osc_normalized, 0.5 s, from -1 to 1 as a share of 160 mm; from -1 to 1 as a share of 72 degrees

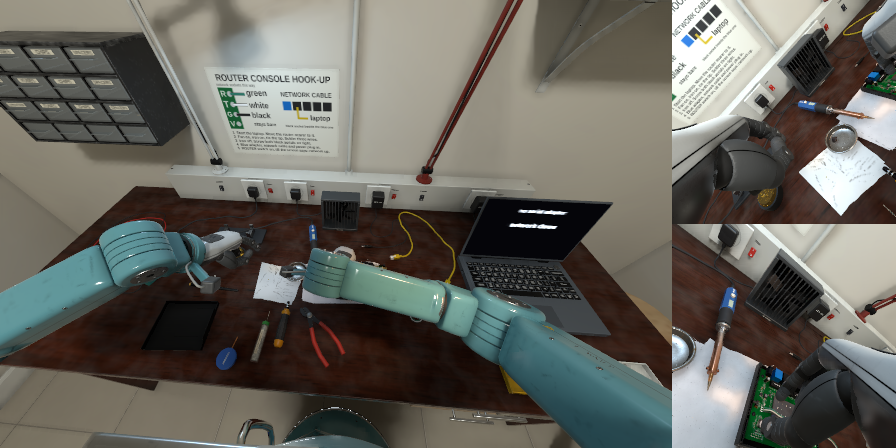R 453 11 825, 0 0 -100, 94 -34 0, 12, tips 15 28 124, 15 66 126, 6 44 74. L 417 242 903, 0 -1 -100, -98 18 0, 0, tips 33 -78 95, 29 -110 122, 5 -40 64. Base. Head 3 47. Camera 155 5 1343, 68 4 -73, 6 -100 0

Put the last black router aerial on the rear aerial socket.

[0.000, 0.000, 0.000, 0.000, 0.000, 0.000, -0.49, -0.001, -0.230, -0.007, 0.001, 0.221, -0.014, 0.000, 0.000, 0.000, 0.000, 0.000, 0.000, 0.000, 0.000, 0.000, 1.00, 0.000, 0.000, 0.000, 0.000, 0.000, 0.000, 0.000, 0.000, 0.000, 0.000, 0.000, 0.000, 0.000, 0.000]
